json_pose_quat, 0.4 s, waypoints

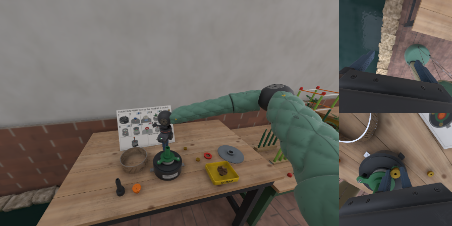R 727 -120 114, 0 0 -100, 83 -56 0, 24. L 387 578 342, 0 0 -100, 0 -100 0, 110. Base. Camera 149 -16 642, 88 -19 -44, -21 -98 0
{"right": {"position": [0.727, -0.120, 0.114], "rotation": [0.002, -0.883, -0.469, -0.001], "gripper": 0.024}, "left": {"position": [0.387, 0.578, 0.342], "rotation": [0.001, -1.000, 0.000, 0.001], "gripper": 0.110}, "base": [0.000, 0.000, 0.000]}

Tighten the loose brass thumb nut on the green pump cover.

{"right": {"rotation": [0.001, -0.999, -0.040, -0.001], "gripper": 0.000}, "left": {"rotation": [0.001, -1.000, 0.000, 0.000]}}
